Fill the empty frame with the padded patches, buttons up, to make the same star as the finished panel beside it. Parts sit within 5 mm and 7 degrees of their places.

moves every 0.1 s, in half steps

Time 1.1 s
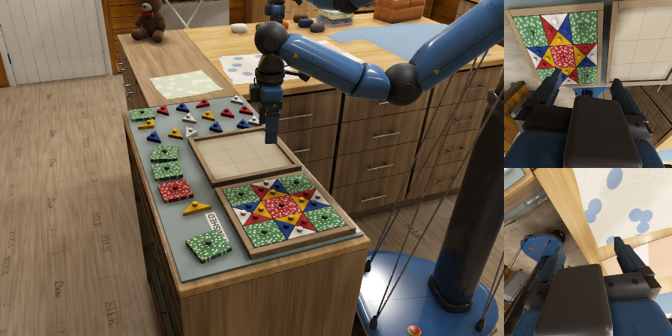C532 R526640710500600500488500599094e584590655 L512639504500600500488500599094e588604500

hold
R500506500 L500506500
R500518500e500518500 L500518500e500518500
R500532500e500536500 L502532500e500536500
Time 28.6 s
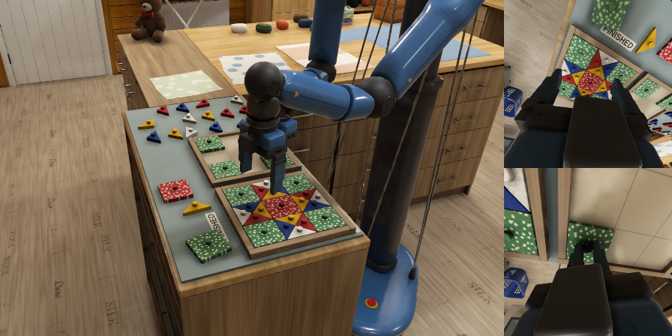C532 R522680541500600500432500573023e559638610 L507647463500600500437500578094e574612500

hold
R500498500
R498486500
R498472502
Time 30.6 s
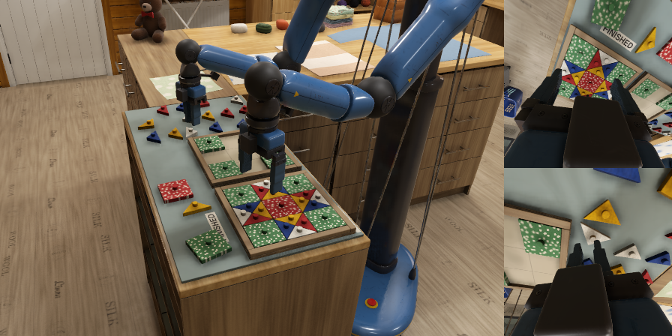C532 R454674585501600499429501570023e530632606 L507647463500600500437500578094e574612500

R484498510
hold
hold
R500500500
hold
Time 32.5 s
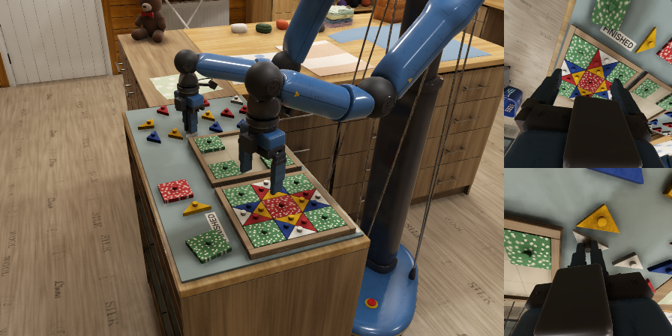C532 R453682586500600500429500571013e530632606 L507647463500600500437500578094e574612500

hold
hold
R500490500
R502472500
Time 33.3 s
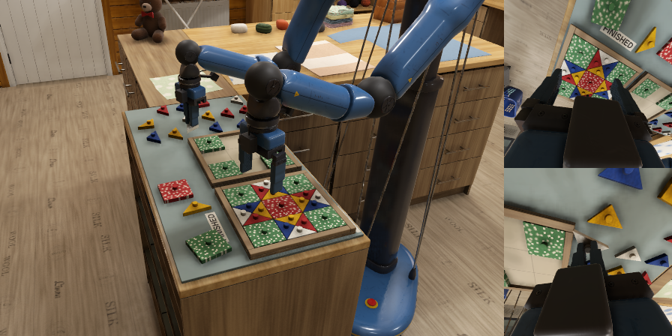C532 R456673580499600500427499568012e530632605 L507647463500600500437500578094e574612500

R545494404500484500500
R552498385500480500500
R554498381500480500500
R552498385498480500500
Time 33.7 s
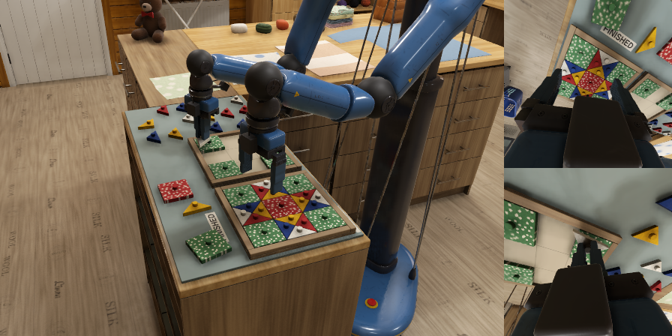C532 R466672558499600501419499558012e533632598 L507647463500600500437500578094e574612500

R542500408498484500500
R528500442498490500500
R513500470
R504500488500498498500
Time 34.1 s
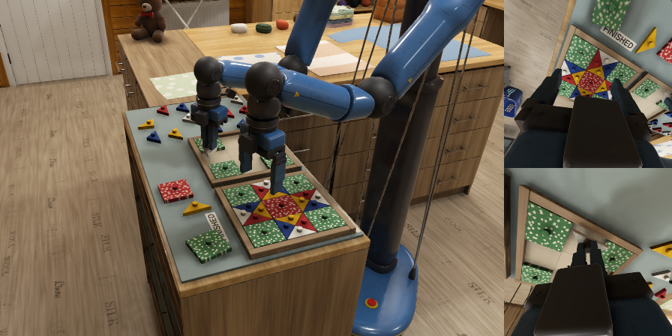C532 R472673544499600500414499551012e534631593 L507647463500600500437500578094e574612500

hold
R500500502500500500500
hold
hold
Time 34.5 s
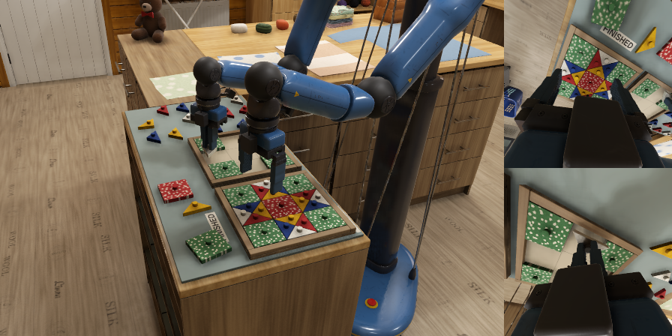C532 R472673544500600500414500551012e533631592 L507647463500600500437500578094e574612500

R502512500
R502524500500498500500
R500526500
R500520500
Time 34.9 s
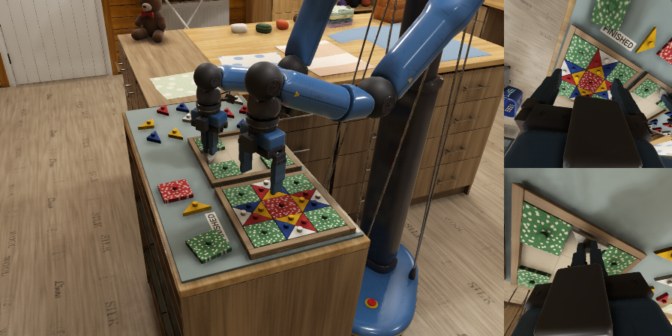C532 R472677544500600501414500550012e534631593 L507647463500600500437500578094e574612500

R498516500
R496510499
R496506499
R498504500
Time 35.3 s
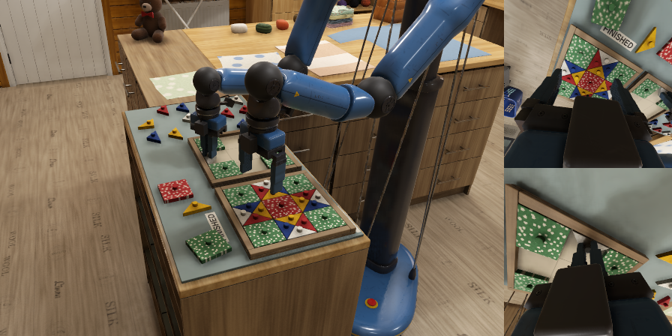C532 R472680543500600501414500550012e534631593 L507647463500600500437500578094e574612500

R500502500
hold
hold
R500500500500500500511
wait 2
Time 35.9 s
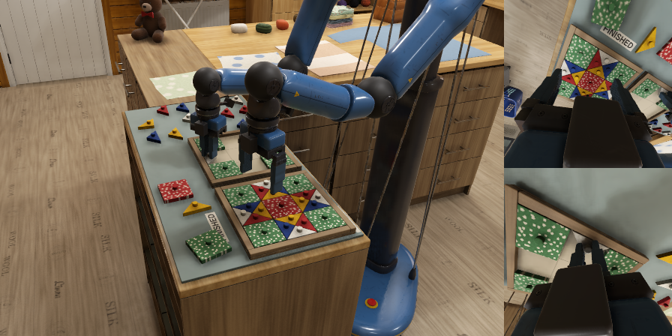C532 R472680543500600500414500550023e534631593 L507647463500600500437500578094e574612500

hold
hold
hold
R502492500
R502478500
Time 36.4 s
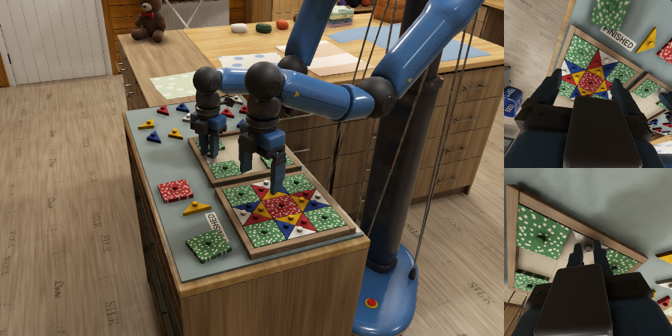C532 R472679543500600500414500550023e534631593 L507647463500600500437500578094e574612500

R499470504
R496470513
R488478536500496500500
R476488569500494500500
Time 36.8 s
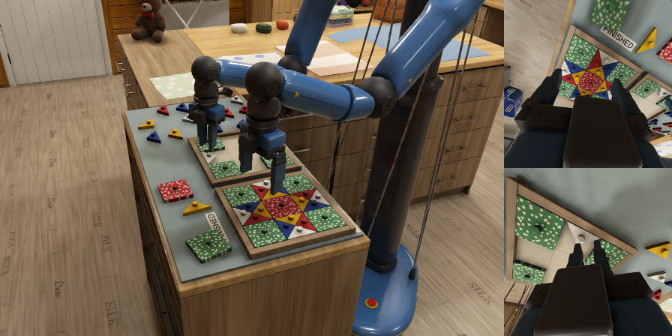C532 R470673549500600500413499548023e533631594 L507647463500600500437500578094e574612500

R466494596500492500500
R461498613500490500500
R460500619500490500500
R459502621500490500500
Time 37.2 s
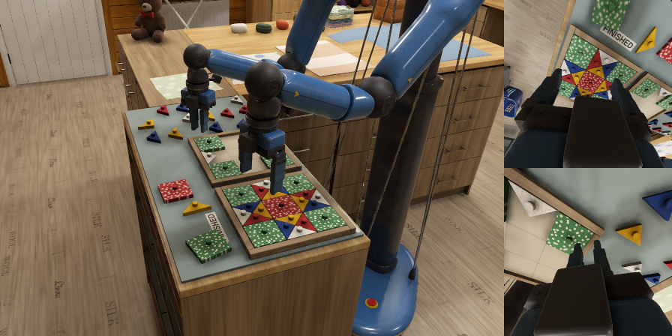C532 R461673574500600499409500542023e533633602 L507647463500600500437500578094e574612500

R457502621502490500500
R457502621502488500500
R458500617500488500500
R461500611500490500500
